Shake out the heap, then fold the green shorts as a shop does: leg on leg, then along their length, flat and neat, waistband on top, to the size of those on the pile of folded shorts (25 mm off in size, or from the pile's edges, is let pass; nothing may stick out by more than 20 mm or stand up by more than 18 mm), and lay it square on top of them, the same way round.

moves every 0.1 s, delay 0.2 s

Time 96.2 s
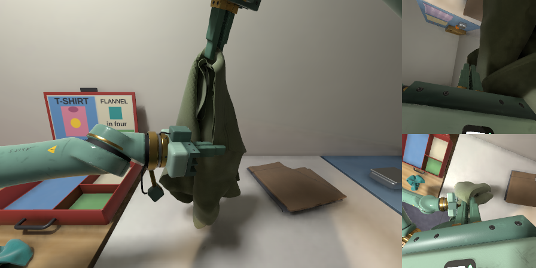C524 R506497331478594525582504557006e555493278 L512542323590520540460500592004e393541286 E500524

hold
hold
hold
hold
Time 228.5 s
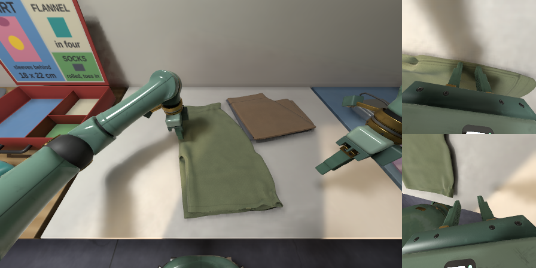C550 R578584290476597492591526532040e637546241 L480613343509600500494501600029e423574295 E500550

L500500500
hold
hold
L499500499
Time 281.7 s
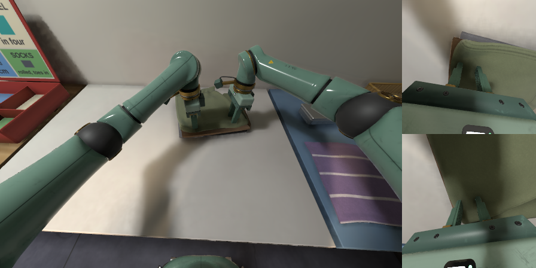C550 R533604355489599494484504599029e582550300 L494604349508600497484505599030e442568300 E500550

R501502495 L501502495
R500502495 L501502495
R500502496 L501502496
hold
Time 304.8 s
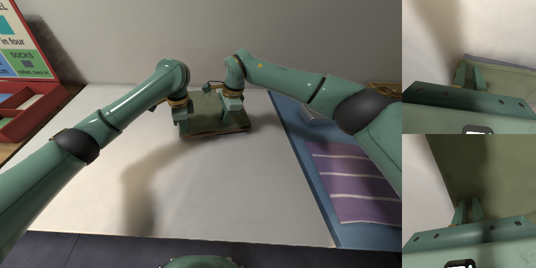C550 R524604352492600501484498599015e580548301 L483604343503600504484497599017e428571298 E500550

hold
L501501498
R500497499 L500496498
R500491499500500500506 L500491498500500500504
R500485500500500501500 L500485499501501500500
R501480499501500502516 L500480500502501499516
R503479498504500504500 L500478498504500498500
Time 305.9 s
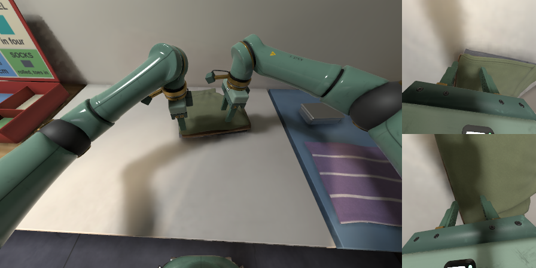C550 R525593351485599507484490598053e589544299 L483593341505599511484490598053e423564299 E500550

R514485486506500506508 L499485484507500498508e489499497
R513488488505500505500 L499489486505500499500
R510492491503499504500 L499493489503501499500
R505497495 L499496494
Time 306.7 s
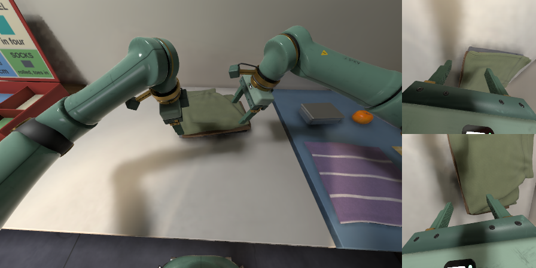C550 R533585344474595519484476596077e604545291 L483585333508596525485477596077e417562298 E500550

R507497495501499499503 L495497494501500500503
R515495489501497499509 L490495487501500499510
R524492481501495499500 L485492479
R530490476501494498507 L481490475499500499507
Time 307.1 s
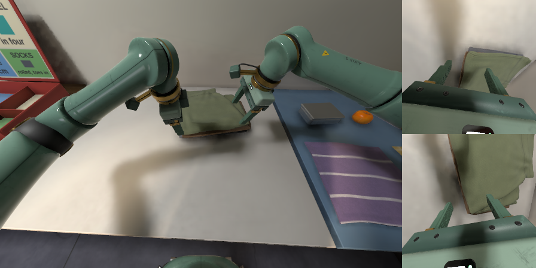C550 R535584343474595520483475595086e607544288 L481584332509596526485476596087e414561297 E500550

R532489475501494498500 L479489473499501499500
R533490475501494498507 L479489473500501499506e475491489
R533490475501494498500 L479490473500500499500
R533489475501493498506 L479490473499500499507
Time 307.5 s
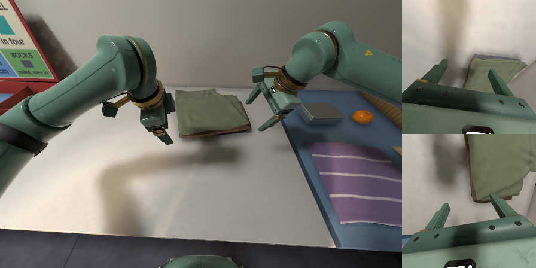C550 R548580333475595520474474593100e619542277 L473580321511596526485476596100e402557293 E500550

R533489475501493498500 L478489473499500499500
R532490475501494498504 L479490473499500499503
R526492480501495499500 L483492478
R518494486501496499500 L488494485500501499500
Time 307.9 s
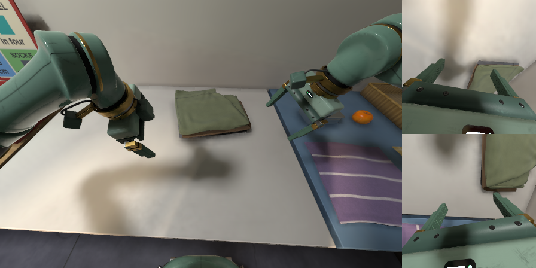C550 R562575323475595520465472589110e629539263 L464575310513596526484476596110e390552287 E500550

R509497493 L494496492
R503499498 L498499497499500500500
hold
hold
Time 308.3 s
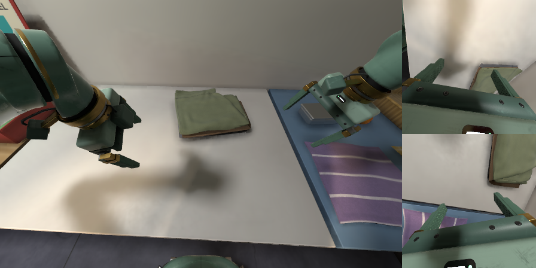C550 R569573318475595520460471587110e632539257 L460573304514595526485476596110e387550284 E500550

R500499499
hold
hold
hold
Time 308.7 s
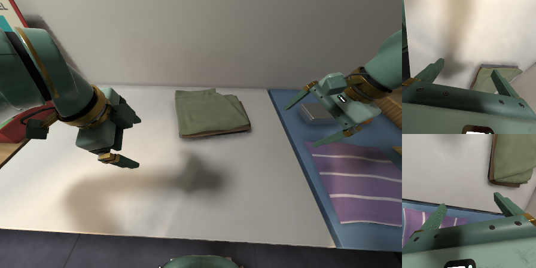C550 R569573317476595520460471587110e632539257 L460573304514596526485476596110e387550284 E500550

hold
hold
hold
hold
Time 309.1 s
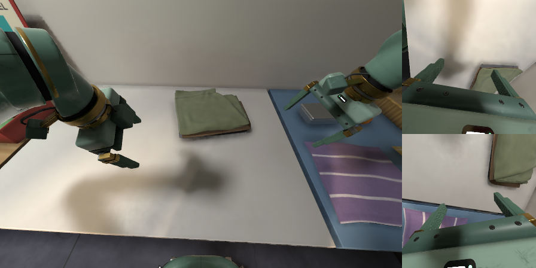C550 R569573317476595520460471587110e632539257 L460573304514596526485476596110e387550284 E500550

hold
hold
hold
hold
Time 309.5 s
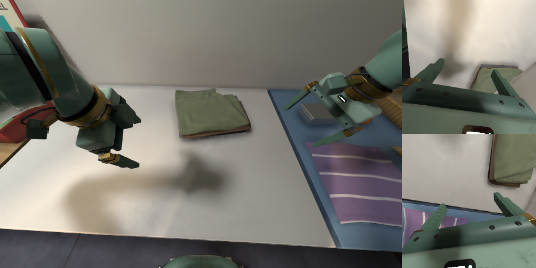C550 R569573317476595520460471587110e632539257 L460573304514596526485476596110e387550284 E500550

done
